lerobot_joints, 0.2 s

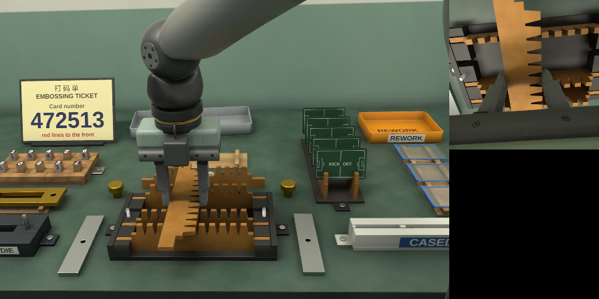R joints -42 17 7 105 -3 58 51, 354 353 865, 0 0 -100, 0 -100 0, 44. Torso joints 342. Camera -205 260 1239, 88 5 -47, 4 -100 -3
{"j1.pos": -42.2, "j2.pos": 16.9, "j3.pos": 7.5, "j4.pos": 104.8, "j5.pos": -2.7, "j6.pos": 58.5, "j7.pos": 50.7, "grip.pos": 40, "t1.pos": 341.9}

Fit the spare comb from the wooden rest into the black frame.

{"j1.pos": -42.1, "j2.pos": 17.1, "j3.pos": 7.5, "j4.pos": 104.9, "j5.pos": -2.7, "j6.pos": 58.2, "j7.pos": 50.4, "grip.pos": 31, "t1.pos": 341.9}
